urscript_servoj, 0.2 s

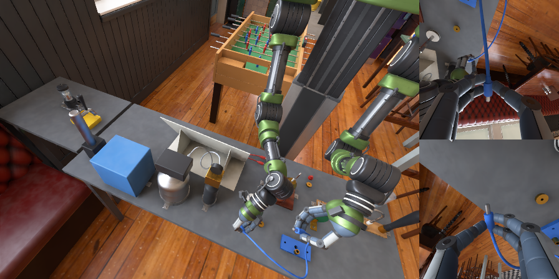R joints -31 28 68 -42 -64 -106, 669 52 109, 25 9 -96, -84 51 -17, 7, tips 0 -11 143, 12 14 146, -12 12 146. L joints 1 16 118 -3 -76 -141, 644 183 314, 39 -35 -85, 84 52 17, 8, tips 0 12 144, 12 -13 146, -12 -14 146. Torso joints 712. Base. Camera 952 16 862, -56 -33 -76, -60 80 10
servoj([-0.5483, 0.4807, 1.1856, -0.7278, -1.1239, -1.8526]) # right
rq_move(240) # right
set_thumb([0.000, -0.011, 0.143]) # right
set_index([0.012, 0.014, 0.146]) # right
set_middle([-0.012, 0.012, 0.146]) # right
servoj([0.0094, 0.2813, 2.0512, -0.0549, -1.3338, -2.4583]) # left
rq_move(238) # left
set_thumb([0.000, 0.012, 0.144]) # left
set_index([0.012, -0.013, 0.146]) # left
set_middle([-0.012, -0.014, 0.146]) # left
set_torso([0.712])
set_base([0.000, 0.000, 0.0000])

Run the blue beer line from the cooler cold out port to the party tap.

servoj([-0.5520, 0.4974, 1.1910, -0.8006, -1.2577, -1.5598]) # right
rq_move(255) # right
set_thumb([0.000, 0.011, 0.131]) # right
set_index([0.012, -0.007, 0.136]) # right
set_middle([-0.012, -0.008, 0.136]) # right
servoj([-0.0239, 0.3053, 2.0835, -0.1440, -1.3872, -2.4394]) # left
rq_move(255) # left
set_thumb([0.000, -0.007, 0.135]) # left
set_index([0.012, 0.002, 0.139]) # left
set_middle([-0.012, 0.001, 0.139]) # left
set_base([0.000, 0.000, 0.0001])
